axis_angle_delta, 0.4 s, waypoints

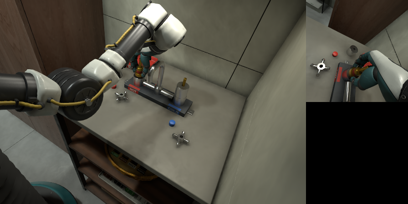R 603 -284 80, 0 0 -100, 40 92 0, 26, tips 15 26 124, 24 67 125, 6 67 125, -9 40 63, -20 39 57. Base. Camera 73 -540 500, 68 23 -70, 43 -90 11

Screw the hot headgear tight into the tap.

position: -0.1 0.0 -0.1; rotation: -0.31 0.48 -0.82 0.1; gripper: 1.1; thumb: 0.2 2.0 -0.7; index: -0.2 -1.2 -0.3; middle: -0.1 -0.9 -0.3; ring: -0.1 0.0 -0.5; little: 0.0 0.1 -0.4
